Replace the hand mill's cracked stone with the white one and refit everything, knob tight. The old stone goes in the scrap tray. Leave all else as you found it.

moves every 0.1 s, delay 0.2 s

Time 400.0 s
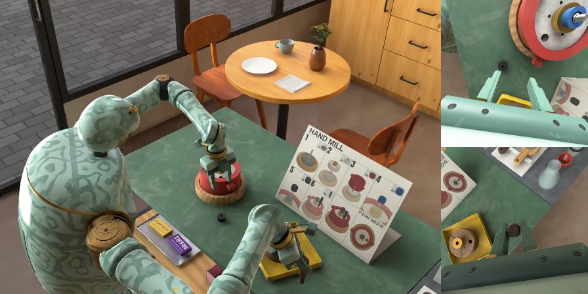C537 R558760467556583504507500400021e491723403 L500790569505600501569496572050e454719628

L500545487498475503500
L500538493499486501500
L499526498499495500500
L499513500
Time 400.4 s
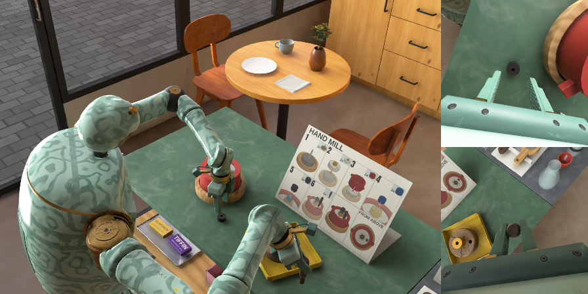C537 R558760467556583504507500400021e491723403 L500806564500600500543500590050e461728621

L499504500500500500500
hold
hold
L500507500
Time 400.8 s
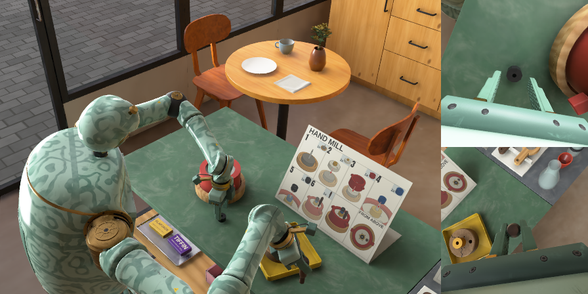C537 R558760467556583504507500400021e491723403 L500809564500600500542500591050e461730621

L500516500
L500518499
L500514500
L499508500
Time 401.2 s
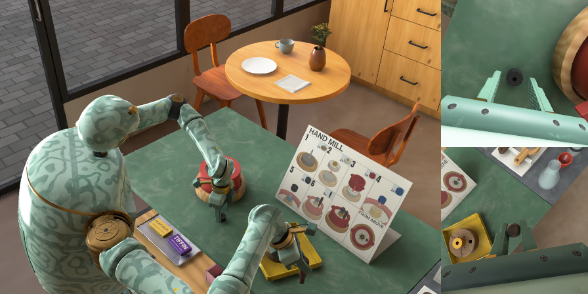C537 R558760467556583504507500400021e491723403 L500815564500600500542500591050e462734620

hold
hold
hold
L499499500500500500460
L499499500500500500460
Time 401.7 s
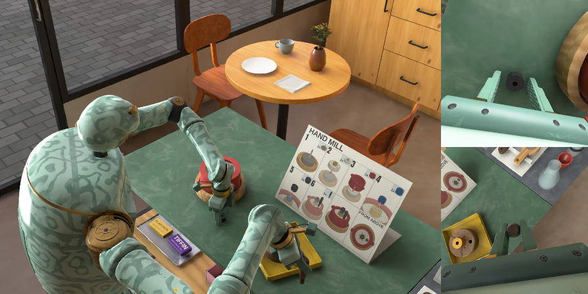C537 R558760467556583504507500400021e491723403 L500817564500600500542500591050e462735620

L500499500500500500460
L500500500500500500490
L499494500500500500490
L499485500500500500490
